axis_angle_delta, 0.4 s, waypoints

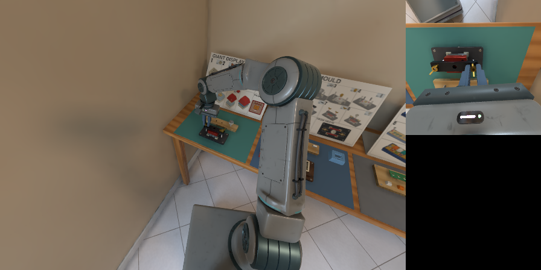R 561 212 72, -1 1 -100, 27 96 0, 13. Base. Camera 2 161 634, 64 8 -76, 13 -99 0

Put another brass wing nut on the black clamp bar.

position: 0.9 -0.2 0.8; rotation: 0.39 -0.92 -0.02 0.5; gripper: 0.0
base: 0.0 0.0 0.1
